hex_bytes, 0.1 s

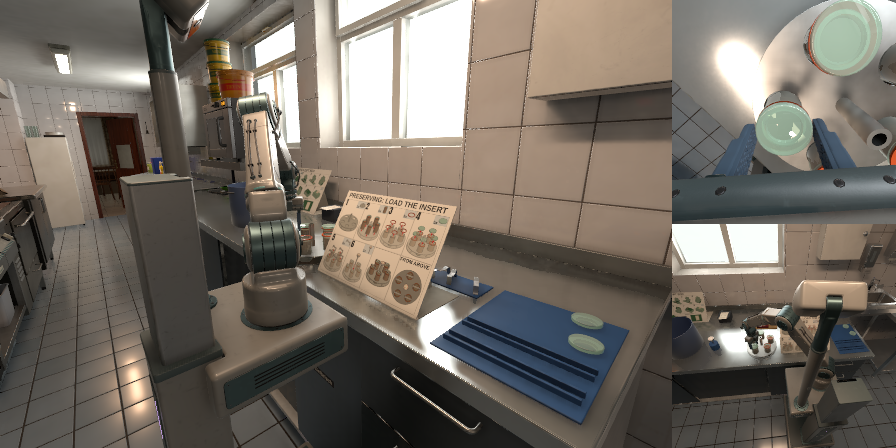R -189 319 1194, 0 100 -1, 100 0 7, 57. Base. Camera 429, -1 25 97, 100 3 0

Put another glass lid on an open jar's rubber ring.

80080080080080080091A800800800
